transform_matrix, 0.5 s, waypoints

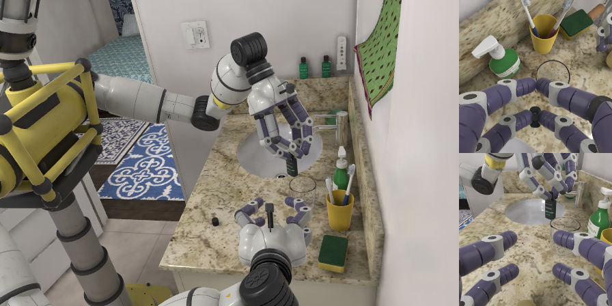R 812 -177 986, -5 96 -27, 100 5 0, 55, tips 29 -40 235, 29 40 235, -29 40 235, -29 -41 234. L 865 46 1040, 37 -34 -86, -70 -71 -2, 0, tips 29 12 234, 29 -12 234, -29 -16 235, -29 16 235. Camera 909 -918 1657, -21 82 -53, 98 16 -14
right matrix: -0.009 0.999 -0.047 0.812 0.266 0.048 0.963 -0.177 0.964 -0.004 -0.266 0.986; gripper: 0.055; thumb: 0.029 -0.040 0.235; index: 0.029 0.040 0.235; middle: -0.029 0.040 0.235; ring: -0.029 -0.041 0.234
left matrix: 0.606 -0.704 0.370 0.865 -0.615 -0.710 -0.344 0.046 0.505 -0.019 -0.863 1.040; gripper: 0.000; thumb: 0.029 0.012 0.234; index: 0.029 -0.012 0.234; middle: -0.029 -0.016 0.235; ring: -0.029 0.016 0.235

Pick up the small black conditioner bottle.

right matrix: -0.009 0.999 -0.047 0.812 0.267 0.048 0.963 -0.177 0.964 -0.004 -0.267 0.986; thumb: 0.029 -0.041 0.235; index: 0.029 0.040 0.234; middle: -0.029 0.040 0.234
left matrix: 0.368 -0.906 0.208 0.826 -0.784 -0.423 -0.454 0.003 0.500 0.004 -0.866 1.058; thumb: 0.029 0.009 0.234; index: 0.029 -0.009 0.233; middle: -0.029 -0.009 0.233; ring: -0.029 0.010 0.233
